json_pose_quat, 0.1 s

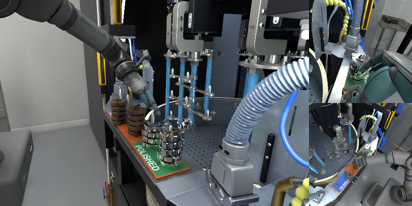R 513 -74 992, 52 -16 -84, -29 -96 0, 42, tips 12 2 105, 12 76 105, 5 37 58. Base. Camera 283 -549 1163, 41 86 -29, 90 -43 1
{"arm": {"position": [0.513, -0.074, 0.992], "rotation": [0.044, 0.949, -0.143, 0.279], "gripper": 0.042, "thumb": [0.012, 0.002, 0.105], "index": [0.012, 0.076, 0.105], "middle": [0.005, 0.037, 0.058]}, "base": [0.000, 0.000, 0.000]}

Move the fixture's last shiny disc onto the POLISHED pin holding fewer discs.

{"arm": {"position": [0.548, -0.066, 0.997], "rotation": [0.016, 0.958, -0.047, 0.282], "index": [0.012, 0.077, 0.105], "middle": [0.005, 0.037, 0.061]}}
